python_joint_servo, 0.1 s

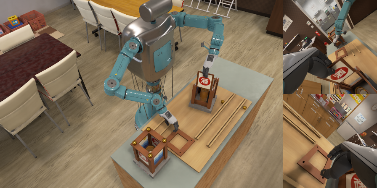R joints 58 71 -76 107 40 -47 56, 490 -369 935, 3 0 -100, 100 -4 3, 46, tips 15 16 125, 21 77 126, 4 77 126. L joints 96 21 -82 85 98 -60 -11, 500 -27 1148, 1 -4 -100, -28 96 -4, 0, tips 14 -40 124, 20 -55 125, 4 -56 125. Torso joints 381. Base. Camera 971 -1005 2101, -52 45 -73, 73 68 -10
right.servo_j([1.014, 1.242, -1.329, 1.868, 0.697, -0.820, 0.984])
right.gripper.move(0.046)
right.move_thumb(0.015, 0.016, 0.125)
right.move_index(0.021, 0.077, 0.126)
right.move_middle(0.004, 0.077, 0.126)
left.servo_j([1.678, 0.362, -1.425, 1.479, 1.714, -1.051, -0.188])
left.gripper.move(0.000)
left.move_thumb(0.014, -0.040, 0.124)
left.move_index(0.020, -0.055, 0.125)
left.move_middle(0.004, -0.056, 0.125)
torso.move(0.381)
base.move(0.000, 0.000, 0.000)

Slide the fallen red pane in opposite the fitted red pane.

right.move_thumb(0.016, 0.016, 0.125)
right.move_middle(0.004, 0.078, 0.126)
left.servo_j([1.610, 0.370, -1.450, 1.497, 1.660, -1.000, -0.194])
left.move_thumb(0.016, -0.056, 0.118)
left.move_index(0.020, -0.044, 0.120)
left.move_middle(0.004, -0.050, 0.122)
